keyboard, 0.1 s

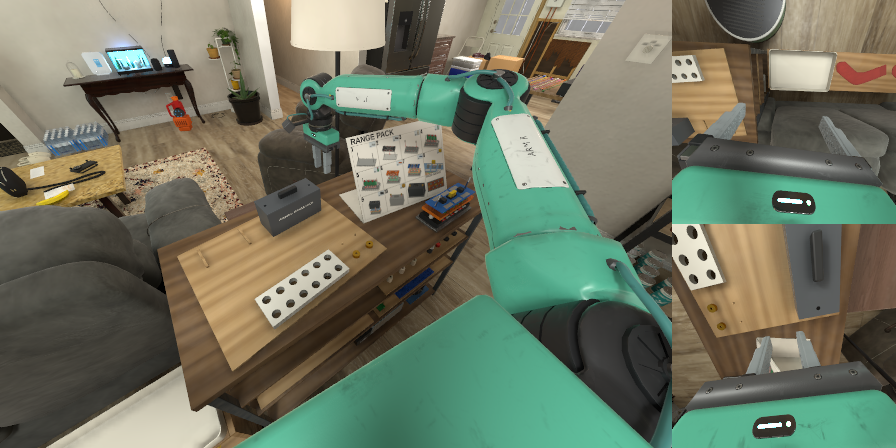R -41 381 633, 1 100 -1, -64 1 77, 37. L -471 235 67, 0 100 0, -89 0 -46, 110. Base. Head -28 45. Camera 602, 0 71 71, 100 0 0

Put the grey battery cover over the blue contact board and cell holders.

R> a24 f1 s1
